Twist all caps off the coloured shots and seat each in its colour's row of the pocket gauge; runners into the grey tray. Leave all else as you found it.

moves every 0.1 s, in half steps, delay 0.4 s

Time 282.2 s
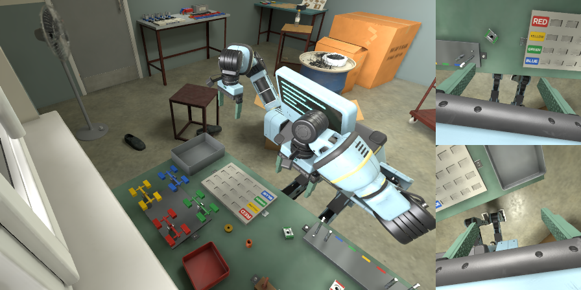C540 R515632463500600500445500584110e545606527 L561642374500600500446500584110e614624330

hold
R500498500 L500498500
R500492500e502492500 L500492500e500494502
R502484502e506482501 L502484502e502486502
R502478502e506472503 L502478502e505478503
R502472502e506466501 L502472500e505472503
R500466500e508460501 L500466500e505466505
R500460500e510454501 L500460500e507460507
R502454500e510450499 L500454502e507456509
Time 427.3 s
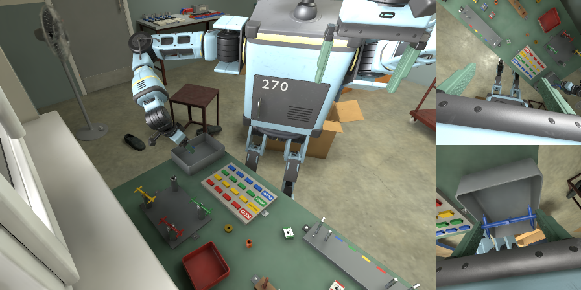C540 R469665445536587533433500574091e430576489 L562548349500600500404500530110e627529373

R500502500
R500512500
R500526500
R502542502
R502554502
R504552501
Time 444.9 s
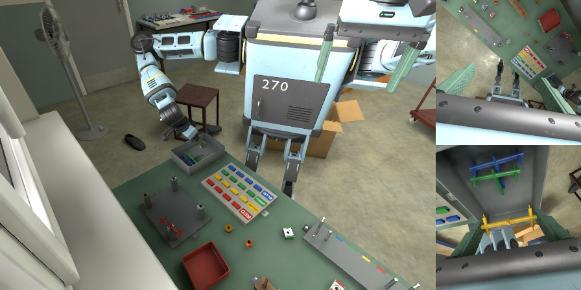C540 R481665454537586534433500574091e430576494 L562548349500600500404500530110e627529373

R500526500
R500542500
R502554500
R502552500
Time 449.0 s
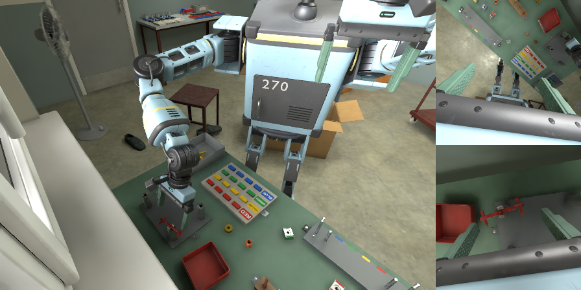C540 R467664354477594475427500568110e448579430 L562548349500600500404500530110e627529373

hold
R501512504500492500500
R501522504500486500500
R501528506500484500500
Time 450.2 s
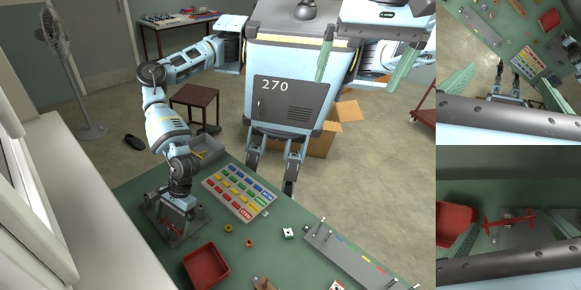C540 R466671351477591467418500557110e449583430 L562548349500600500404500530110e627529373

hold
hold
R500498500
R500488500
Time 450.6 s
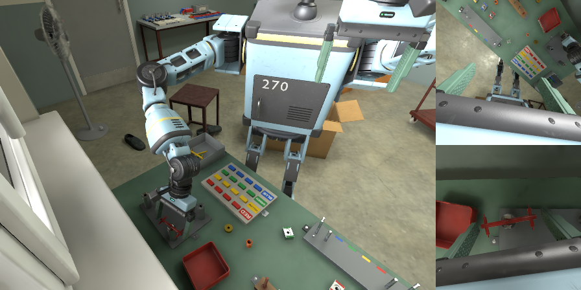C540 R466671351477591467418500557104e449583430 L562548349500600500404500530110e627529373

R500474500
R500450500e491468505
R502428502e487454510
R504412512503502495500e482450519
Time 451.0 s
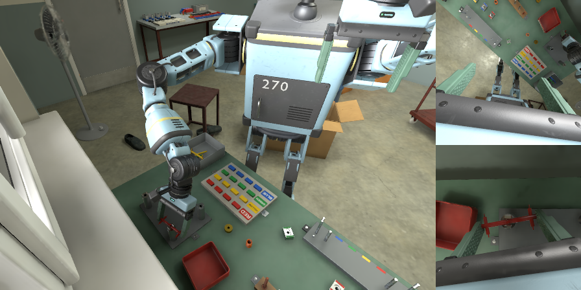C540 R466671351477591467418500557091e449583430 L562548349500600500404500530110e627529373

R508414529507502493500e478454527
R513448565511502490500e471468540
R519488596514504488500
R521508610516506486500
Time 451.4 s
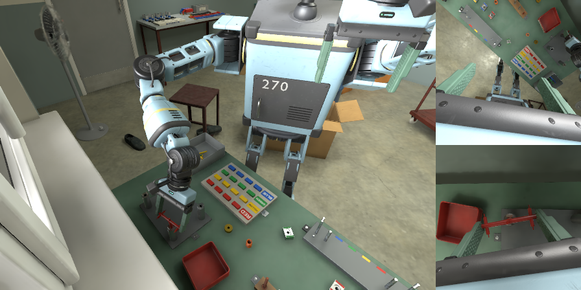C540 R466661351476591467418500557091e447577431 L562548349500600500404500530110e627529373

R522514614520506483500
R522514616522506483500e472500560
R524514616522506481500e474498562
R524512616522506481500e476504564
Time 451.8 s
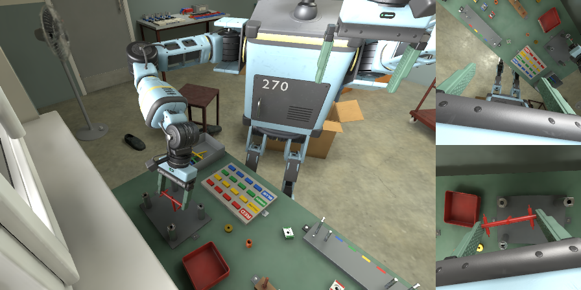C540 R469649364482595474419501559091e441570440 L562548349500600500404500530110e627529373

R524512616523506479500e479508567
R524510616523506479500e483508569
R524510616523506479500e487508570
R524512618526506480500
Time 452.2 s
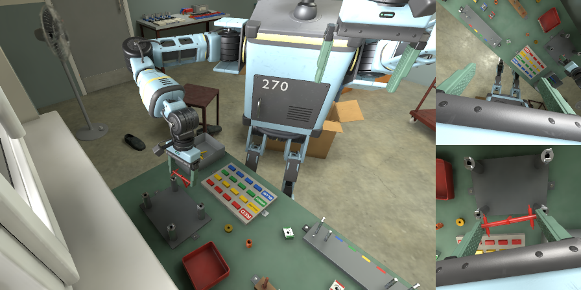C540 R474652389493599488422502563091e434571454 L562548349500600500404500530110e627529373

R524510616524506481500
R524508614522506481500
R524508614522506481500
R524508614522506483500
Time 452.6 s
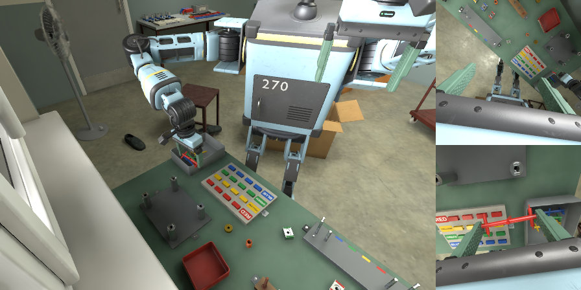C540 R479654414509600505425503566091e430572469 L562548349500600500404500530110e627529373

R523512608520506483500
R517528580516504486500
R511544549514504488500
R505542522513504490500
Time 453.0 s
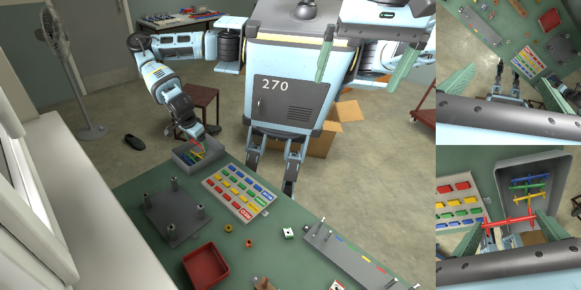C540 R484656439523595521429502570091e429575486 L562548349500600500404500530110e627529373

R501528506507502493500
R500514500504500497500
hold
hold
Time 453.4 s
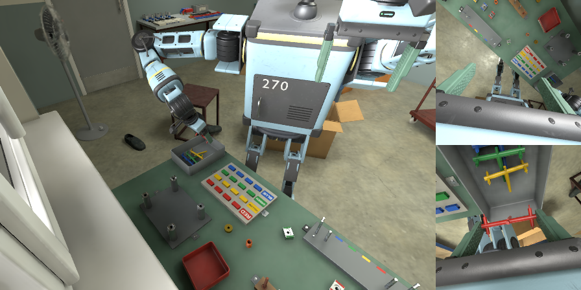C540 R488661457534588532432500573091e431576496 L562548350500600500404500530110e627529373

R500500500
R500502500
R500512500
R500526500
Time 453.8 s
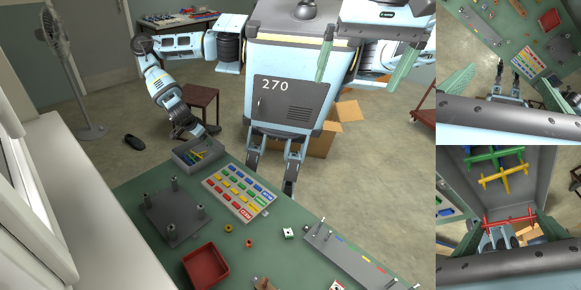C540 R488665458537586535432500573091e430578493 L562548349500600500404500530110e627529373

R500542500
R500554498
R500552500
R500542500
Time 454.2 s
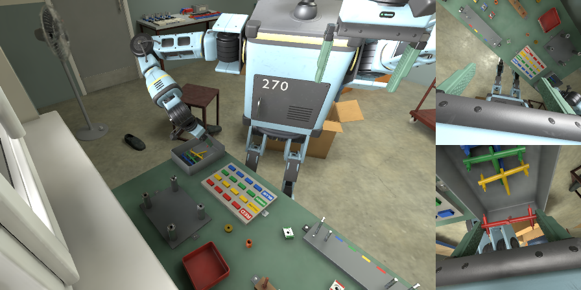C540 R488667458537586535432500574091e430578492 L562548349500600500404500530110e627529373

R500528500
R500516500
R500508500
hold
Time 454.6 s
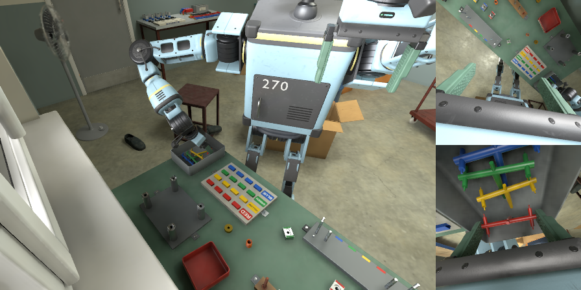C540 R489678458537586535432500574091e430581486 L562548349500600500404500530110e627529373

hold
R500500500500500500510
R500500500500500500508
hold
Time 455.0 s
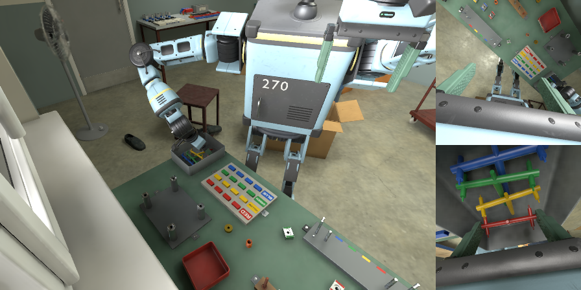C540 R488681458537586535432500574091e430583483 L562548349500600500404500530110e627529373

R500500500
R500498500
R498484498
R497466496
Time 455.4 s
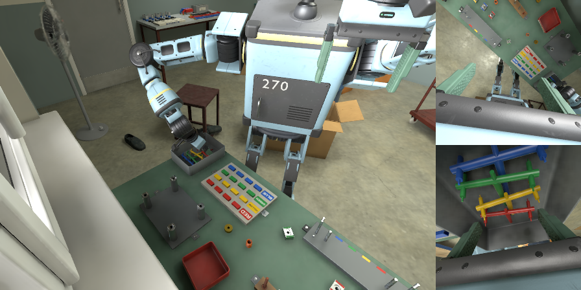C540 R488681458537586535432500574099e430583483 L562548349500600500404500530110e627529373

R495442495
R493420493
R491408491498502500500
R488410489498500500511
R491422491
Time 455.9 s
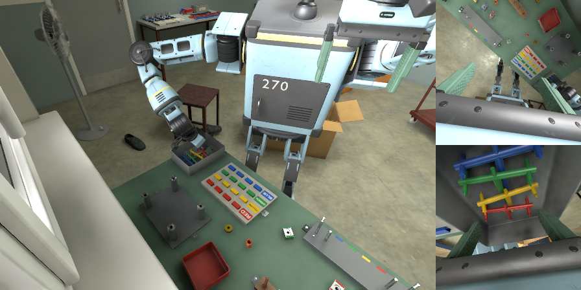C540 R488677457537586535432500574099e430582486 L562548349500600500404500530110e627529373

R493438493500500502500
R495458495
R497474496498500500500
R498488498
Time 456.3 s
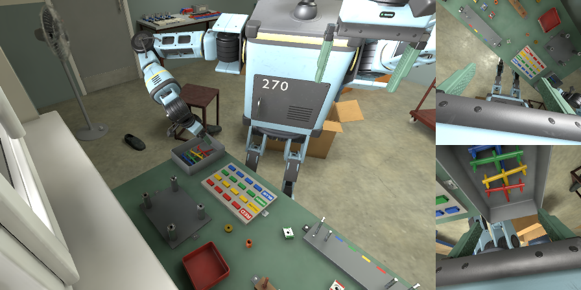C540 R486659456537587533433500574101e431576497 L562548349500600500404500530110e627529373

hold
hold
hold
hold
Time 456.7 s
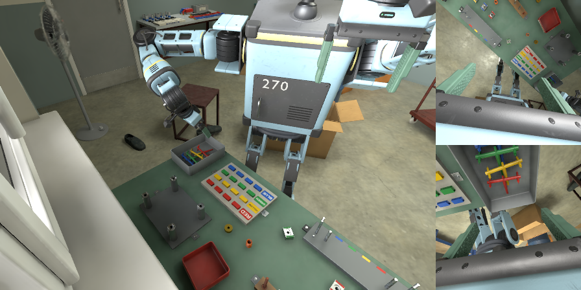C540 R485649454536587533433500574110e431574501 L562548349500600500404500530110e627529373

hold
hold
hold
hold
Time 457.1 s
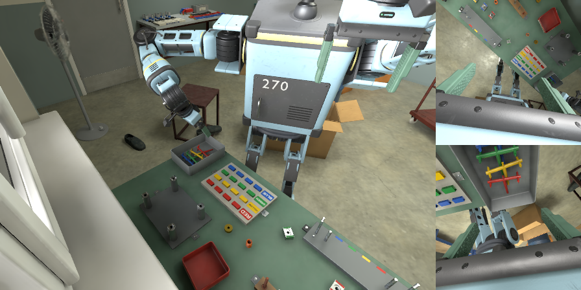C540 R485649454536587532433500574110e431574501 L562548349500600500404500530110e627529373

hold
hold
hold
hold
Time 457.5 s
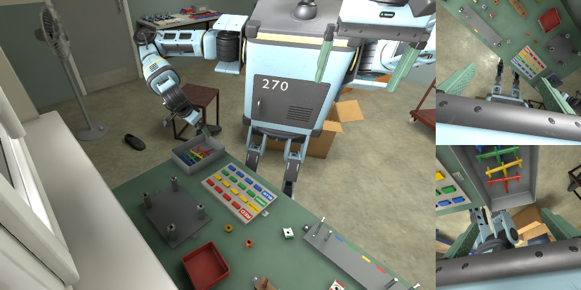C540 R485649454536587532433500574110e431574501 L562548349500600500404500530110e627529373

done
